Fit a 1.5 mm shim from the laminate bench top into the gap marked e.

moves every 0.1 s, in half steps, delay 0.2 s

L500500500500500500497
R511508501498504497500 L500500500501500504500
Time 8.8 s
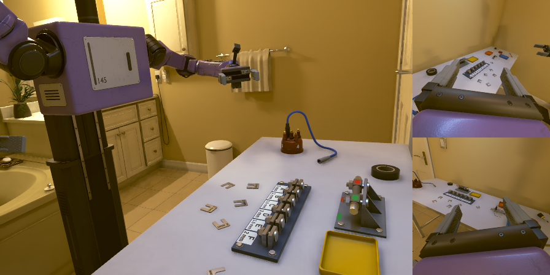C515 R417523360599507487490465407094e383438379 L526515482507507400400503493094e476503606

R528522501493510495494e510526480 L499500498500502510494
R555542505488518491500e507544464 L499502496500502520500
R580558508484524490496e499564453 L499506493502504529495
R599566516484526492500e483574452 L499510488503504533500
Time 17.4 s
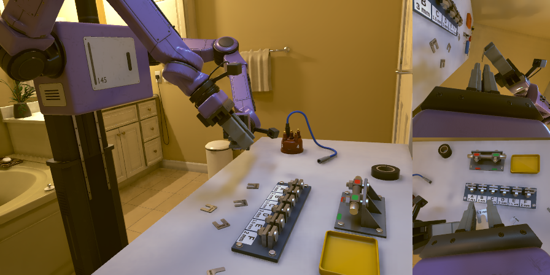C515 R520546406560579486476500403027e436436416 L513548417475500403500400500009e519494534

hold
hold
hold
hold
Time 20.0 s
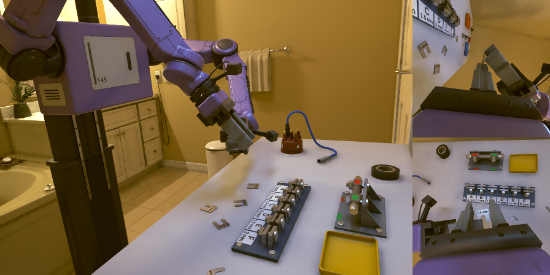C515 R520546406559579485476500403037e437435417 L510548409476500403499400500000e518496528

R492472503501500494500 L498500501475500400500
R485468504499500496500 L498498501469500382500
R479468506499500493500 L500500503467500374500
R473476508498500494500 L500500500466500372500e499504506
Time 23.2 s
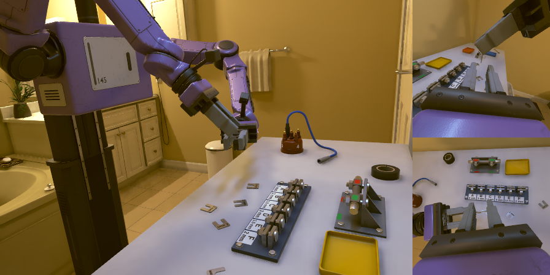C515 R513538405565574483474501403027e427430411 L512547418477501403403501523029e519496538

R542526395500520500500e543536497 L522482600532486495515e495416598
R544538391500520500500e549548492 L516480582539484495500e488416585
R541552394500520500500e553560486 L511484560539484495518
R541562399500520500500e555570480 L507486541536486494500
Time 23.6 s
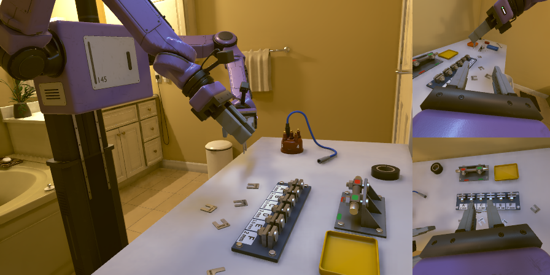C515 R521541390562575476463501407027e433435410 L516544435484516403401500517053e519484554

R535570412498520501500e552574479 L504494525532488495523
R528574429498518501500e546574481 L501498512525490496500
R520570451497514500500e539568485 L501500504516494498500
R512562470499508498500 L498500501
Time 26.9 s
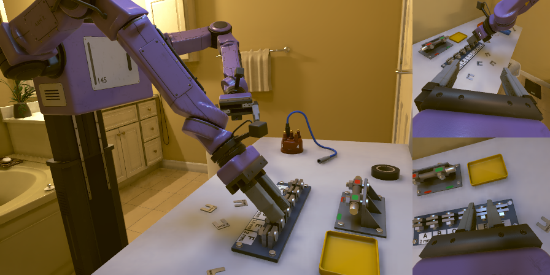C515 R529570370558575467450500414027e447463400 L517543441493537407400501508094e516476562

hold
hold
R500502500
hold
hold
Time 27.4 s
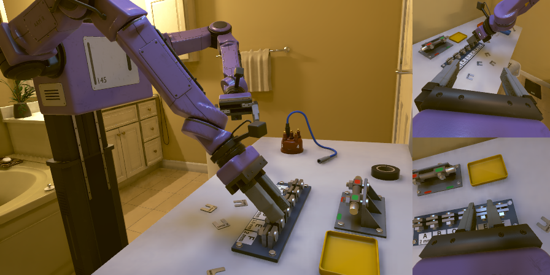C515 R529570370558574466450500414027e447463400 L517543441493537407400501508094e516476562

hold
hold
hold
R500502500500500500515
hold
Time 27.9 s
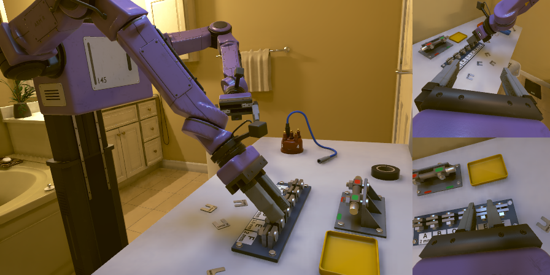C515 R529570370558575467450500414027e447463400 L517543441493537407400501508094e516476562

R500500500
hold
R498494501500500500506
R498484501
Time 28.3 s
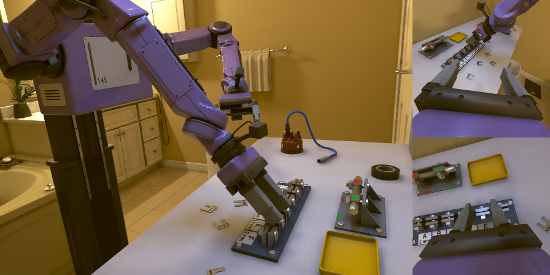C515 R529570370558575467450500414042e447463400 L517543441493537407400501508094e516476562

R498470501500500500513
R494452502
R489434506501500502520
R485416510
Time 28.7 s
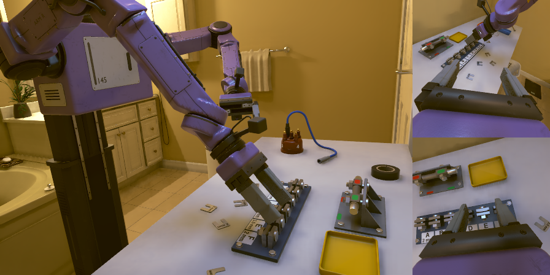C515 R529566371558575467450500414061e446459401 L517543441493537407400501508094e516476562

R480406513500500500513
R474402515500500500500
R471410515
R474426515
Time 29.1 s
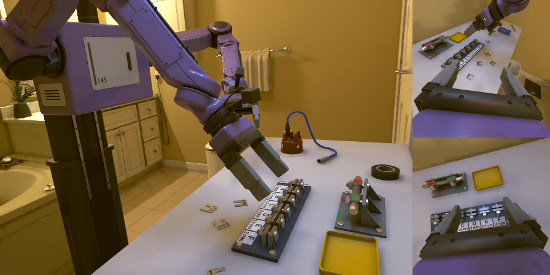C515 R525552373558575467450500414094e441447406 L517543441493537407400501508094e516476562

R480448510
R488472507
hold
hold
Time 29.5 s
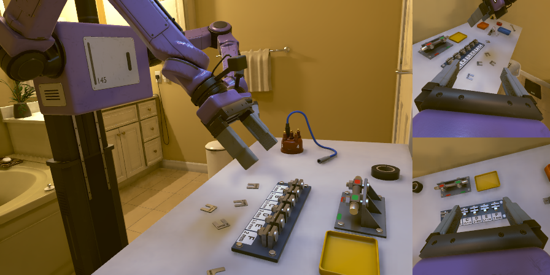C515 R522541374558575467450500414094e437438412 L517543441493537407400501508094e516476562

hold
hold
hold
hold
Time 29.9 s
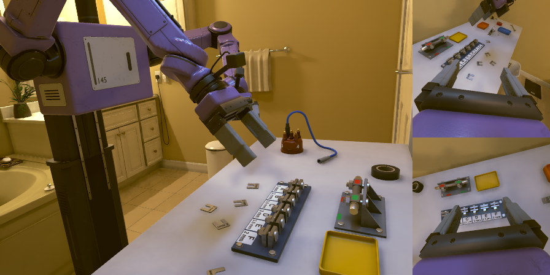C515 R521541374557575467450500414094e437438413 L517543441493537407400501508094e516476562

hold
hold
hold
hold
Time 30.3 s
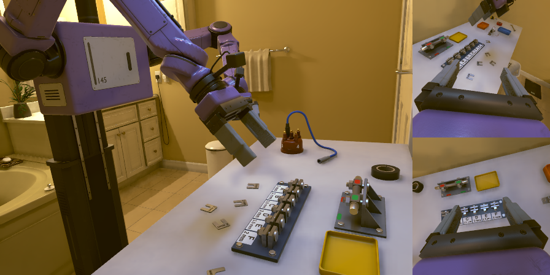C515 R522541375557575467450500414094e437438413 L517543441493537407400501508094e516476562

hold
hold
hold
hold
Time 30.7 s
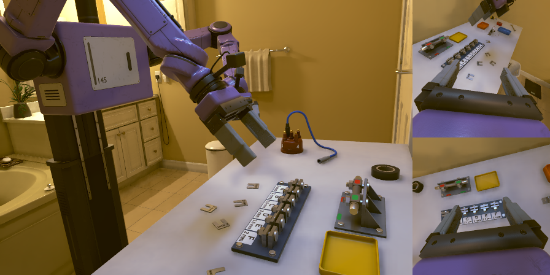C515 R522541375557575467450500414094e437438413 L517543441493537407400501508094e516476562

done
